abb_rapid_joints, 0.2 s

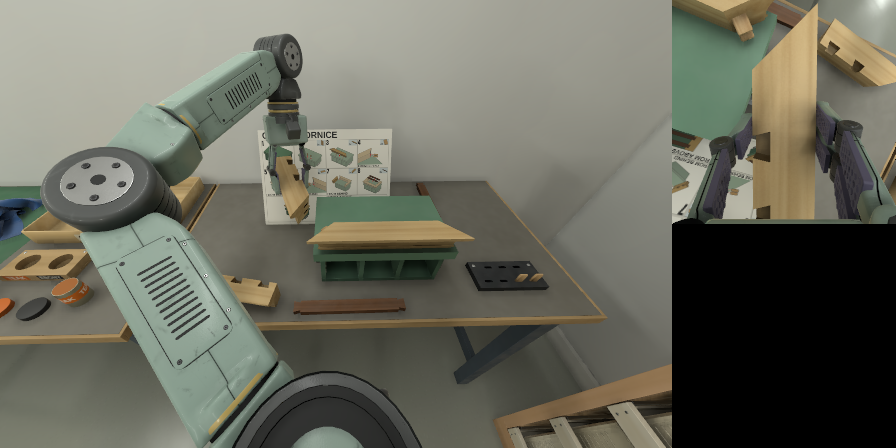R joints -48 113 82 77 61 115 126, 720 62 1038, -25 2 -97, -29 95 9, 57. Torso joints 618. Base. Camera 238 -7 1352, 72 -6 -69, -8 -100 0
MoveAbsJ [-48.0,113.5,81.5,77.0,60.8,115.3,126.4], vmax, fine, tool0;
g_MoveTo 57.3;
Set_torso [617.6];
Set_base [0.0,0.0,0.0];

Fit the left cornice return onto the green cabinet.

MoveAbsJ [-45.3,112.4,82.5,78.9,58.5,115.2,135.8], vmax, fine, tool0;
g_MoveTo 47.8;
Set_base [0.1,0.0,0.0];
